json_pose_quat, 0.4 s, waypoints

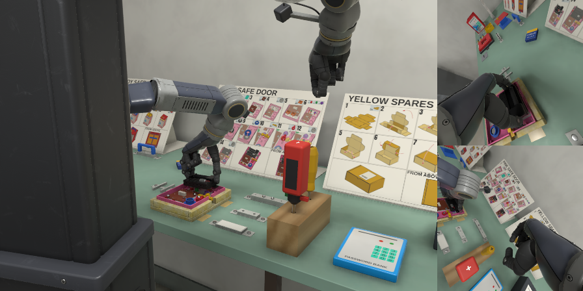R 424 -243 305, 0 0 -100, 99 17 0, 5, tips 17 33 106, 18 61 108, 6 43 74, -10 40 66, -22 39 59. L 544 52 65, -4 -6 -100, -35 -94 7, 76, tips 16 -3 124, 24 -94 125, 6 -94 125, -10 -43 55, -22 -41 51. Base. Camera -414 -250 428, 93 25 -27, 26 -97 -1
{"right": {"position": [0.424, -0.243, 0.305], "rotation": [0.000, 0.644, 0.765, 0.001], "gripper": 0.005, "thumb": [0.017, 0.033, 0.106], "index": [0.018, 0.061, 0.108], "middle": [0.006, 0.043, 0.074], "ring": [-0.010, 0.040, 0.066], "little": [-0.022, 0.039, 0.059]}, "left": {"position": [0.544, 0.052, 0.065], "rotation": [0.032, 0.984, -0.177, -0.014], "gripper": 0.076, "thumb": [0.016, -0.003, 0.124], "index": [0.024, -0.094, 0.125], "middle": [0.006, -0.094, 0.125], "ring": [-0.010, -0.043, 0.055], "little": [-0.022, -0.041, 0.051]}, "base": [0.000, 0.000, 0.000]}

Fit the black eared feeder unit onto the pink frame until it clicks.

{"right": {"rotation": [0.002, 0.643, 0.766, 0.001], "gripper": 0.004, "thumb": [0.017, 0.032, 0.106], "index": [0.018, 0.062, 0.107], "middle": [0.006, 0.043, 0.073], "ring": [-0.010, 0.040, 0.065], "little": [-0.021, 0.040, 0.059]}, "left": {"position": [0.544, 0.050, 0.064], "rotation": [0.033, 0.984, -0.177, -0.013], "gripper": 0.061, "thumb": [0.018, -0.042, 0.118], "index": [0.023, -0.074, 0.126], "middle": [0.006, -0.075, 0.123], "little": [-0.021, -0.041, 0.051]}}
